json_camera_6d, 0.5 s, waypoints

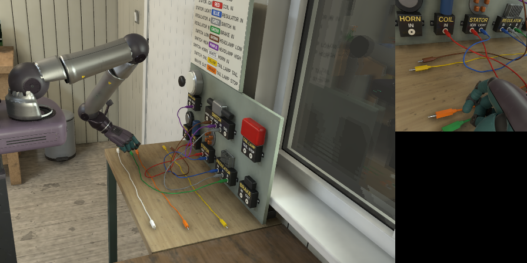R -287 72 1605, 13 69 72, 93 16 -32, 18, tips 17 23 106, 17 70 107, 6 44 74, -10 41 66, -22 39 59. Base. Camera 742, 7 -92 -39
{"arm": {"position": [-0.287, 0.072, 1.605], "rotation": [0.332, -0.711, 0.620, 0.934, 0.156, -0.322], "gripper": 0.018, "thumb": [0.017, 0.023, 0.106], "index": [0.017, 0.070, 0.107], "middle": [0.006, 0.044, 0.074], "ring": [-0.010, 0.041, 0.066], "little": [-0.022, 0.039, 0.059]}, "base": [0.000, 0.000, 0.000]}

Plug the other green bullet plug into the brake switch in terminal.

{"arm": {"position": [-0.277, 0.097, 1.621], "rotation": [0.331, -0.711, 0.620, 0.934, 0.155, -0.321], "gripper": 0.019, "thumb": [0.017, 0.023, 0.106], "index": [0.017, 0.070, 0.107], "middle": [0.006, 0.044, 0.073], "ring": [-0.010, 0.041, 0.065], "little": [-0.021, 0.039, 0.059]}, "base": [0.000, 0.000, 0.000]}
